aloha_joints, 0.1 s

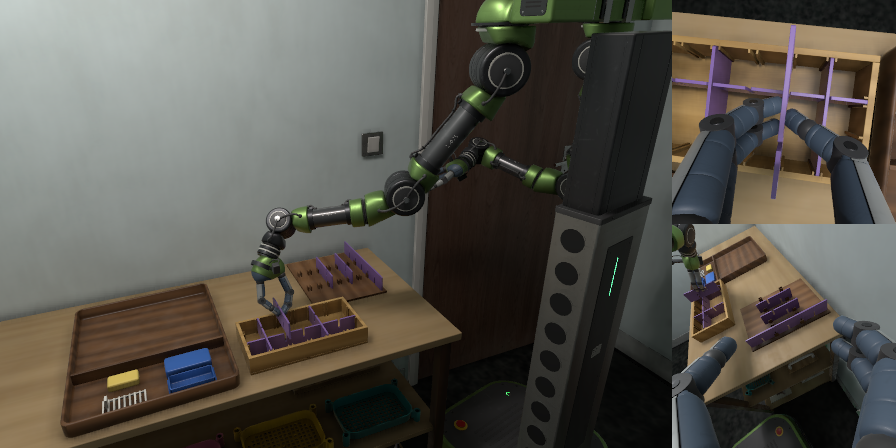R joints -16 -6 112 -104 93 -136, 433 85 1081, 38 79 -48, 84 -51 -19, 90, tips 0 -54 145, 12 53 147, -12 53 147. L joints 54 29 53 -40 -62 -152, 313 736 892, -46 0 -89, 16 98 -9, 0, tips 0 7 145, 12 -8 147, -12 -8 146. Torso joints 749. Base. Camera -676 1205 1592, 77 -51 -39, -56 -83 -2
[0.943, 0.507, 0.927, -0.700, -1.089, -2.647, 0.00, 0.000, 0.007, 0.145, 0.012, -0.008, 0.147, -0.012, -0.008, 0.146, -0.271, -0.101, 1.959, -1.810, 1.629, -2.372, 0.71, 0.000, -0.054, 0.145, 0.012, 0.053, 0.147, -0.012, 0.053, 0.147, 0.749, 0.000, 0.000, 0.000]

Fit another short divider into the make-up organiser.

[0.943, 0.510, 0.902, -0.707, -1.073, -2.631, 0.00, 0.000, -0.010, 0.136, 0.012, 0.007, 0.140, -0.012, 0.005, 0.140, -0.271, -0.101, 1.959, -1.810, 1.629, -2.372, 0.72, 0.000, -0.054, 0.145, 0.012, 0.053, 0.147, -0.012, 0.053, 0.147, 0.749, 0.000, 0.000, 0.000]
